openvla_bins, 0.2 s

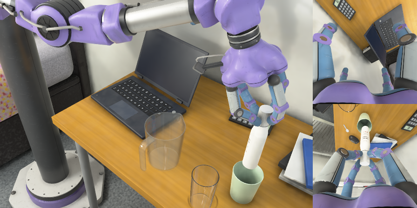R 241 22 677, 37 79 48, 84 -51 18, 25, tips 0 -23 179, 23 0 178, 0 22 178, -22 -1 178. L 175 -309 974, -1 78 63, -57 51 -64, 195, tips 0 110 179, 110 0 179, 0 -110 179, -110 0 179. Camera 742, 1 -78 -63

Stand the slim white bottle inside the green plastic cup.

129 130 130 128 129 129 14 128 128 128 128 128 128 128 128 128 128 128 128 128 128 128 128 128 128 255 128 128 128 128 128 128 128 128 128 128 128 128
